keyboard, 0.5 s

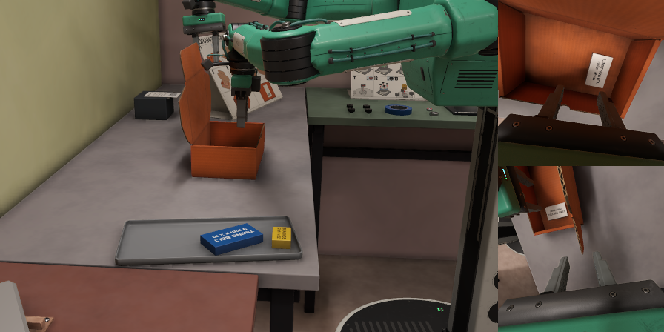R -114 224 1577, 9 98 -20, -98 12 14, 39. L -14 354 1408, -1 100 0, 8 0 100, 54. Base. Camera 465, 0 32 95, 100 -1 0

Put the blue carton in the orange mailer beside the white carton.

R> s1 L> d2 f2 s114 q9 z7
